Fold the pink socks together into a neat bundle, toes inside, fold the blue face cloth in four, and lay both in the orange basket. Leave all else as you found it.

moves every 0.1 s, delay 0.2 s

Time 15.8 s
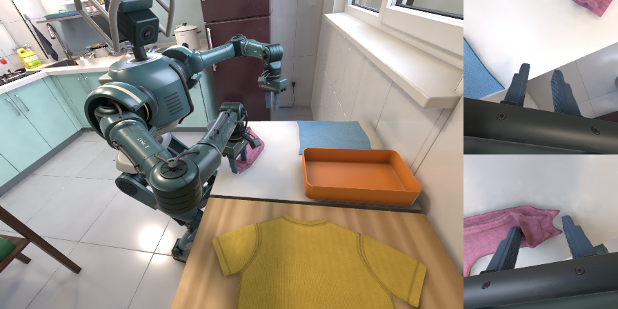C538 R492625393502600505446505416056e465568320 L532605459499600494436504577030e503555532

R500503499499500500500
hold
hold
hold
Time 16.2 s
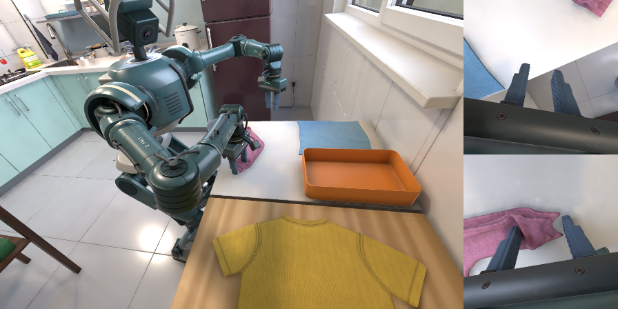C538 R492626393503600505447506416056e465567320 L531605459499600494437504577030e503555532

R501503501500500501460
R502503503500500501460
R503503504499500501460
R502503504499501501460
R502503504499501501464
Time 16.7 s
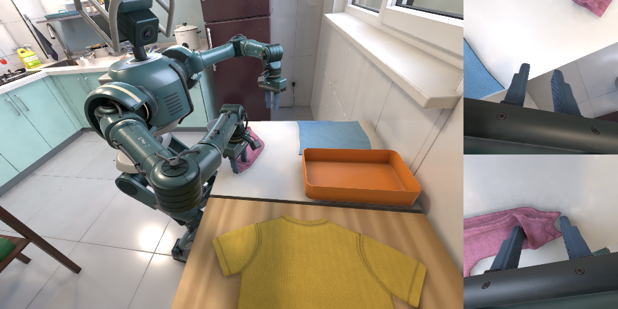C538 R493626394503600506447506416041e466567321 L531605459499600494436504577030e503555532

R502503504
R502503503
R502504503
R503504504
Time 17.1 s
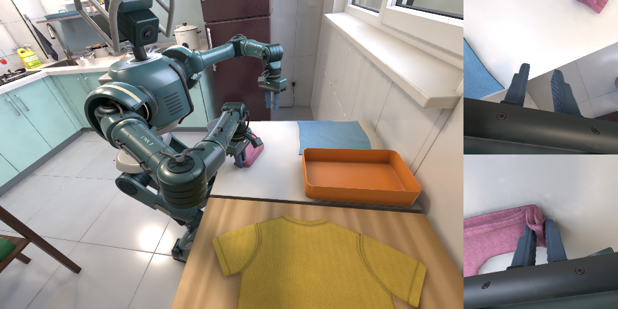C538 R494625397503600505446506416006e468567323 L531605459499600494436504577030e503555532

R503504504
R502504503
hold
hold
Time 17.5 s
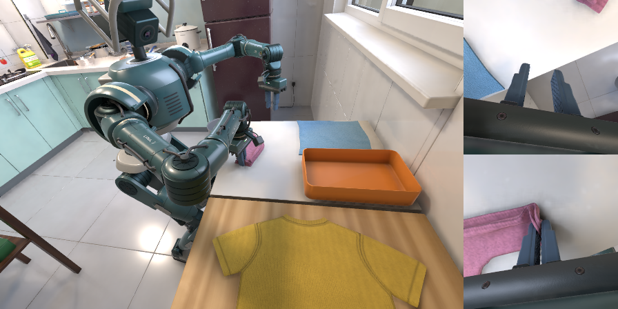C538 R495625398502600505446505416004e470568324 L531605459499600494437504577030e503555532

hold
R501499502498499501500 L507500501499497501500
R502493505495497503500 L515499502498492501500
R505483511492495505500 L526499503497485501500
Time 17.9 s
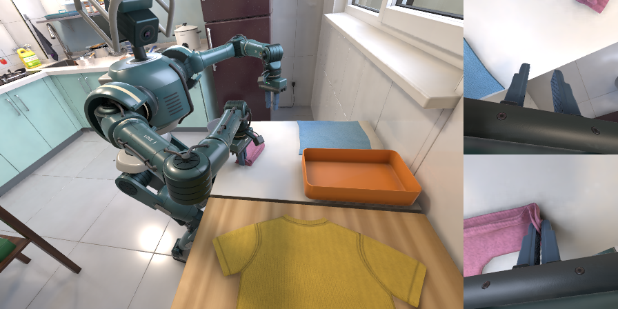C538 R495625398502600504446504416004e470567325 L532605459499600494435504576030e503555532

R508475516489493507500 L535498504496480501500
R511474522486490508500 L542498506496477501500
R512477527484488508500 L544498506496476502500
R513484531483486507500e530466566 L543498506495476502500
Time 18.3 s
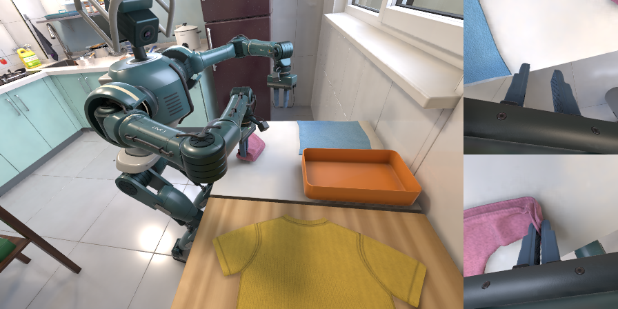C538 R498616405494599488456487411004e481561339 L546604461499599488418506556030e504556530

R514492533483486507500e523461571 L539498505495478501500
R514501531484487506500e515469570 L531498504497482500500
R511509527486488504500e508488559 L520499502498488500500
R509514521490490502500e505502547 L510499501
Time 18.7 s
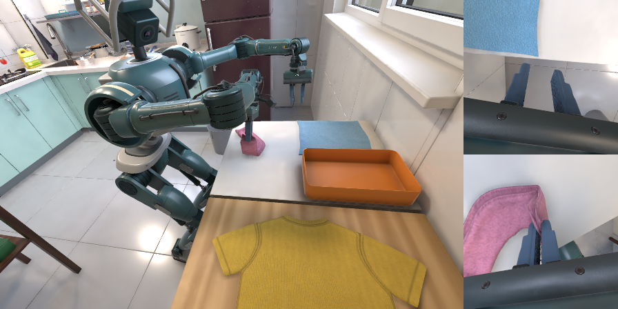C538 R503613418489592462475461411004e490548368 L562603464501598482404506528030e506556526

R507516516493493501500
R505514510495495501500
R503510507497496501500
L500500500
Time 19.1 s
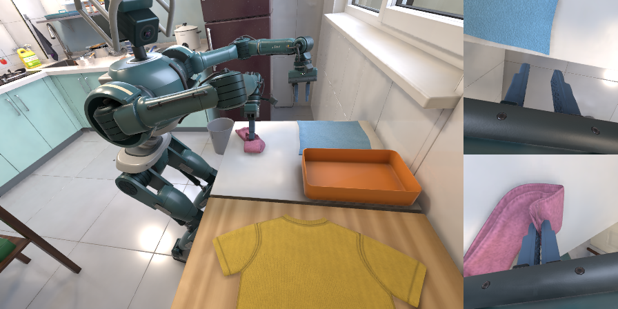C538 R506619426491586450486449415004e491551383 L565603464502598481403507523030e507556525

R500502501
R500501500
hold
R500500500500500500540
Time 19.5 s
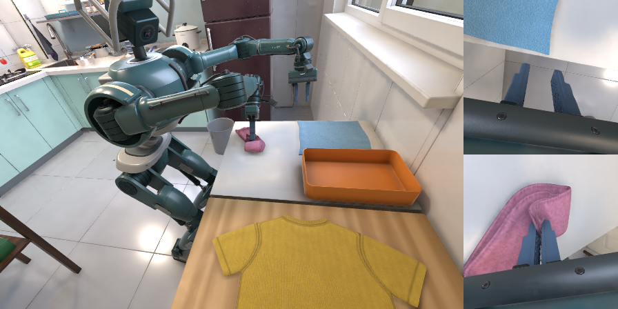C538 R507620426492586449488449415004e491552385 L565603465503598481403507523030e507556525

R500499501500500500540
R500499502500500500540
R501498504
R501496506
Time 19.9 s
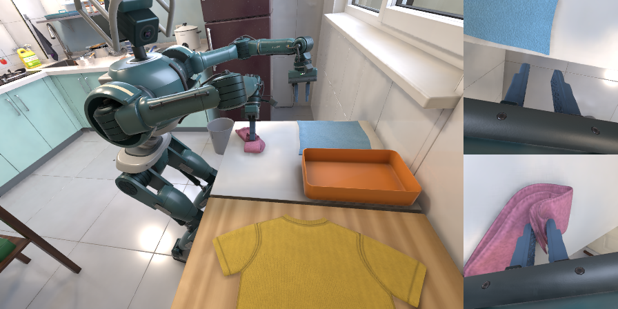C538 R507620427492586449488449415025e491551385 L565603464503598481403507523030e507556525

R502489510
R502482514501499500500
R499481520504495500500
R496484525509490501500
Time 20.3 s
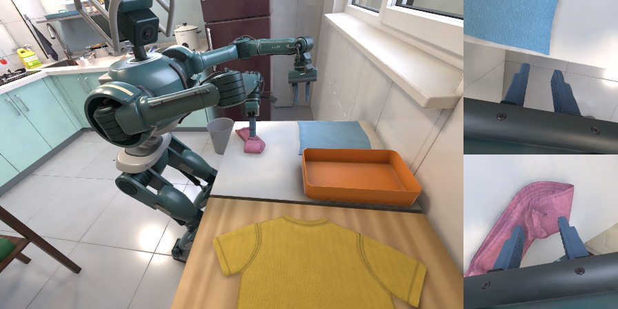C538 R507615431492586450488449415047e491550389 L565603464503598481403507523030e507556525

R491494531516482502500
R487503535521477502500e501501490
R484508536523475502500e502506488
R485508534522475503500e502509487
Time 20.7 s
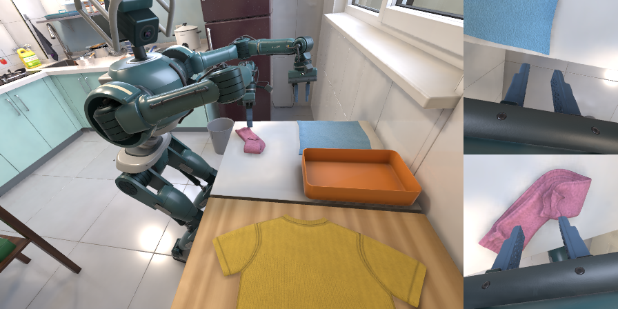C538 R503612443500595467510468406047e491549388 L565603464503598481403507523030e507556525

R488507528518480502500
R492505519513487501500
R495502510507493501500
hold
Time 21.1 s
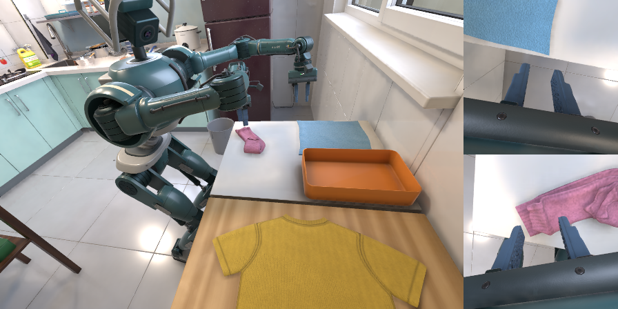C538 R498615455502600493538493408047e491552384 L565603464503598481403507523030e507556525

hold
hold
R500508499
R500516497
